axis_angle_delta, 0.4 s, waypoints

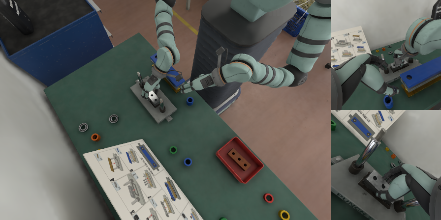R 561 23 868, 12 4 -99, 99 -1 11, 28, tips 12 18 104, 19 58 105, 4 58 105. L 434 122 966, 7 -57 -82, -100 1 -9, 60, tips 13 -3 104, 20 -75 105, 5 -75 106. Base. Camera 695 349 1560, -19 -31 -93, -79 61 -5

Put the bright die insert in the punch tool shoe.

right position: -0.2 -0.3 -0.3; rotation: -0.31 0.95 0.02 3.8; gripper: 1.3; thumb: 0.3 3.5 -1.3; index: -0.1 -1.8 -0.6; middle: 0.0 -1.6 -0.7
left position: 0.0 0.0 0.0; gripper: 6.0; thumb: 0.0 0.0 0.0; index: 0.0 -0.1 0.1; middle: 0.0 0.0 0.0
base: 0.0 0.0 0.0
